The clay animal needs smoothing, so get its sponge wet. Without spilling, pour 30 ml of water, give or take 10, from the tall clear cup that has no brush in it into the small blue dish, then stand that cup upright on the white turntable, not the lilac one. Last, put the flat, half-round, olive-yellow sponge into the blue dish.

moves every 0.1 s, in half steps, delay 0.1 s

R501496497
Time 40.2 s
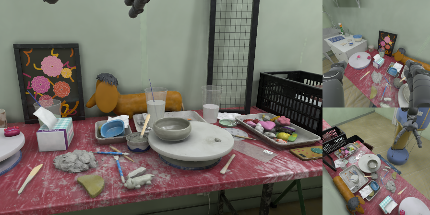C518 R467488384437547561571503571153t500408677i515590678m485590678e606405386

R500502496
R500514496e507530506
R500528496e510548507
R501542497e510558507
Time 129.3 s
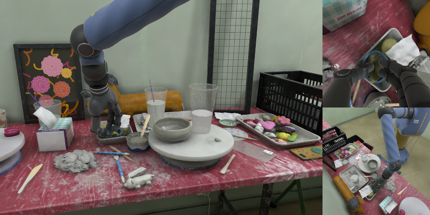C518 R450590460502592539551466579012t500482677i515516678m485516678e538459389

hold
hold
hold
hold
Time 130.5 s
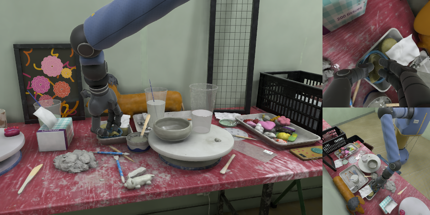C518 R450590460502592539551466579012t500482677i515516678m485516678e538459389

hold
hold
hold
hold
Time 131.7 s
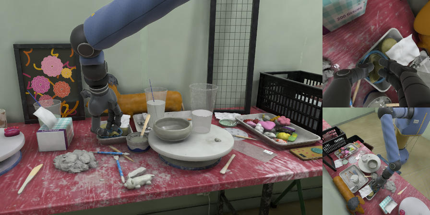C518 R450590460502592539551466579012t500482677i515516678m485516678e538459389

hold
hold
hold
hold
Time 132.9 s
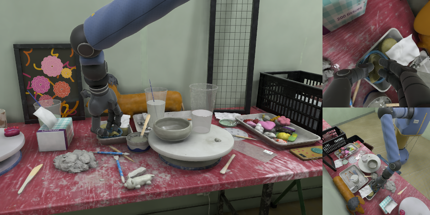C518 R450590460502592539551466579012t500482677i515516678m485516678e538459389

Rt500500501
hold
hold
hold
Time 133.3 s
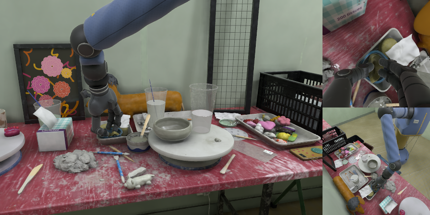C518 R450590460502592538551466579012t500482677i515516678m485516678e538459389

Rt500500499
hold
hold
hold
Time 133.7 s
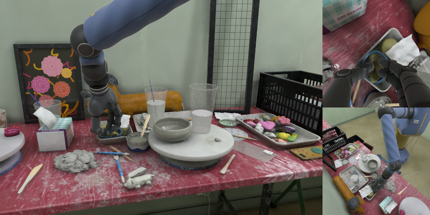C518 R450590460502592539551466579011t500482676i515516678m485516678e538459389

hold
hold
hold
hold
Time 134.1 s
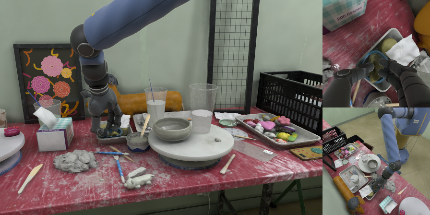C518 R450590460502592539551466579011t500482676i515516678m485516678e538459389

hold
hold
hold
hold
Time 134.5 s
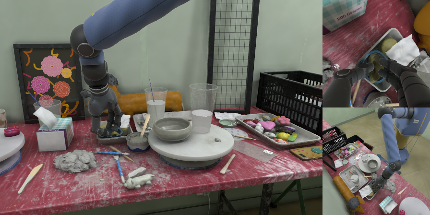C518 R450590460502592539551466579011t500482676i515516678m485516678e538459389

hold
hold
hold
hold
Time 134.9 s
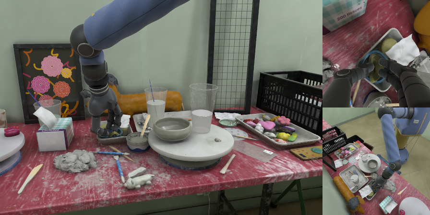C518 R450590460502592539551466579011t500482676i515516678m485516678e538459389

hold
hold
hold
hold
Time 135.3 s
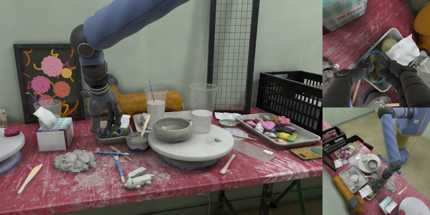C518 R450590460502592539551466579011t500482676i515516678m485516678e538459389

hold
hold
hold
hold
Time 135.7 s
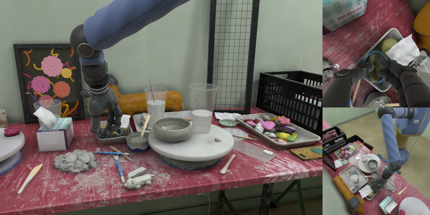C518 R450590460502592539551466579011t500482676i515516678m485516678e538459389

hold
hold
hold
hold
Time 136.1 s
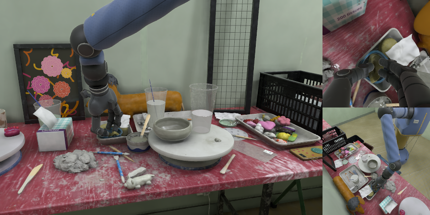C518 R450590460502592539551466579011t500482676i515516678m485516678e538459389

hold
hold
hold
hold
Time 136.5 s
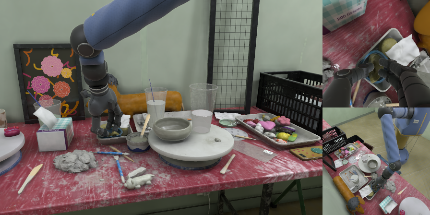C518 R450590460502592539551466579011t500482676i515516678m485516678e538459389

hold
hold
hold
hold
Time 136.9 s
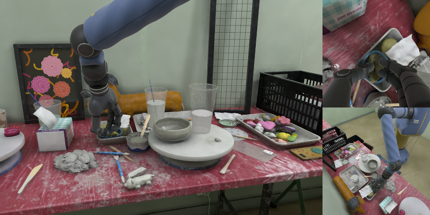C518 R450590460502592539551466579011t500482676i515516678m485516678e538459389

hold
hold
hold
hold
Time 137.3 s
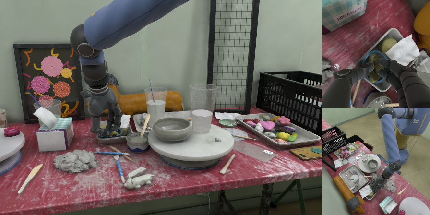C518 R450590460502592539551466579011t500482676i515516678m485516678e538459389

hold
hold
hold
hold
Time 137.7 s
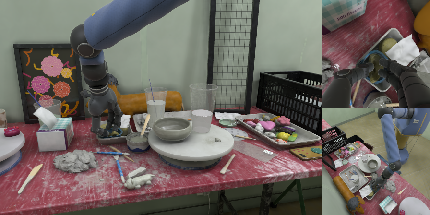C518 R450590460502592539551466579011t500482676i515516678m485516678e538459389

hold
hold
hold
hold
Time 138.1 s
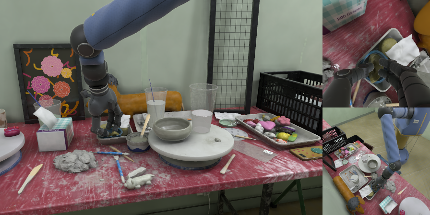C518 R450590460502592539551466579011t500482676i515516678m485516678e538459389

hold
hold
hold
hold
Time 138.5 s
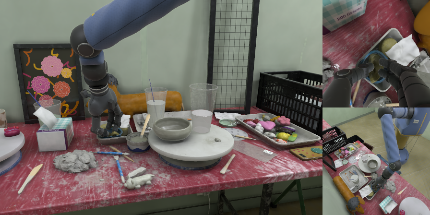C518 R450590460502592539551466579011t500482676i515516678m485516678e538459389

hold
hold
hold
hold
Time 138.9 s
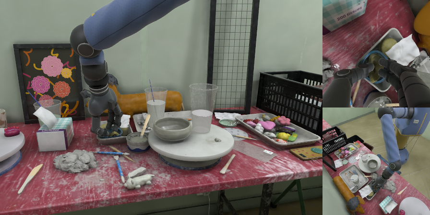C518 R450590460502592539551466579011t500482676i515516678m485516678e538459389

hold
R504492498498506501500t500497500i500504500m500504500
R506486499497510503500
R509480500494516505500i500503500
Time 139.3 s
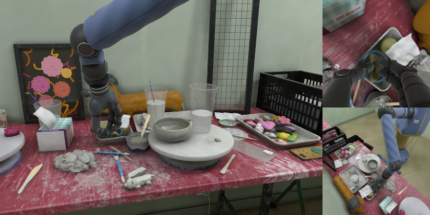C518 R450590460503592538553466578013t500482676i515517678m485517678e538459389

R512476503492522506500
R512476503490526507500
R514480502490526507500
R514486502490526507500
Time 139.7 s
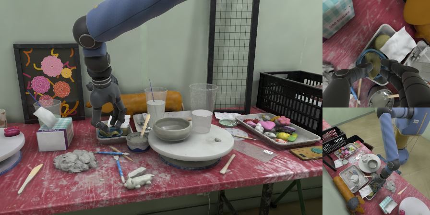C518 R453586461504595531567474569018t500479676i515520678m485520678e540459390

R515492504491526509500
R512498503491526509500
R514500502490526507500e502530510
R514500502490526507500e500532511
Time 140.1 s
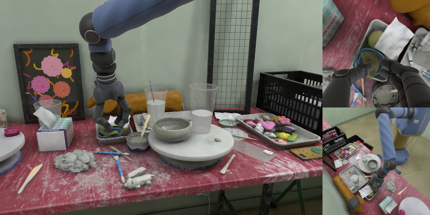C518 R455585462504597523581483557018t500479676i515520678m485520678e543461391

R515498504490526507500e504528509
R514498502490526507500e504528509
R514500502492526506500
R514500502493526508500
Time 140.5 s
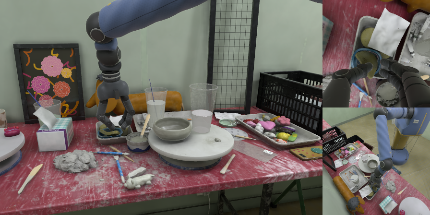C518 R458586463503599516590491543018t500479676i515520678m485520678e546465394

R512498501493522508500
R512498501494516505500e497516503
R506498499495512502500e493512499
R504496498496508502500
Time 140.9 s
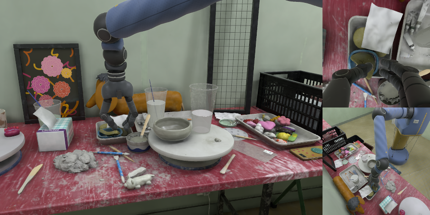C518 R461587464500600510596497527018t500479676i515520678m485520678e549467395

hold
hold
hold
hold
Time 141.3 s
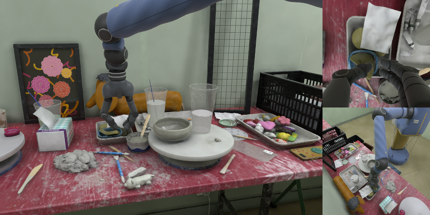C518 R461587464500600508597498524018t500479676i515520678m485520678e549467395

hold
hold
hold
hold
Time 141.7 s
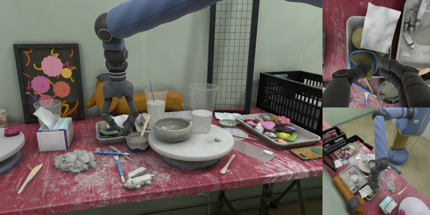C518 R461587464500600509597498524018t500479676i515520678m485520678e549467395

hold
hold
hold
hold
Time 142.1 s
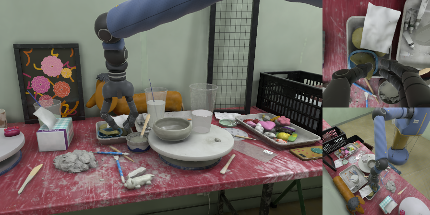C518 R461587464500600509597498524018t500479676i515520678m485520678e549467395

hold
hold
hold
hold
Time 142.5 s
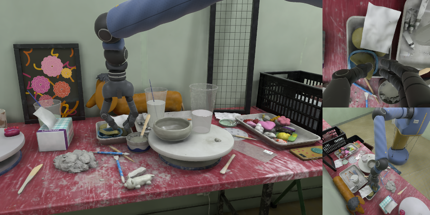C518 R461587464500600509597498525018t500479676i515520678m485520678e549467395

hold
hold
hold
hold
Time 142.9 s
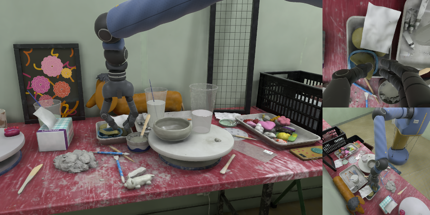C518 R461587464500600509597498525018t500479676i515520678m485520678e549467395

hold
hold
R501506497e490510498
R501516497e485508496
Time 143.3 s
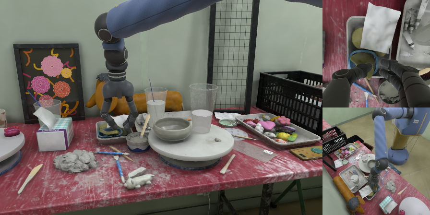C518 R461587464500600509597498524018t500479676i515520678m485520678e549467395

R501520497501498502500e481508497
R501516497e484508498
R503514497e487510499
R503510497e484510498
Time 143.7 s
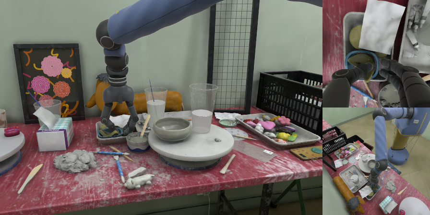C518 R461592464499600509597499525018t500479676i515520678m485520678e548467395

R500504496e487512499
Rt500499500
hold
hold
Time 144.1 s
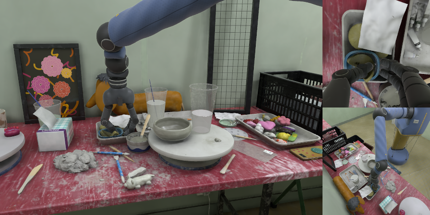C518 R461593463499600509597499525018t500479676i515520678m485520678e547467395

Rt500499501m500500501
hold
hold
hold
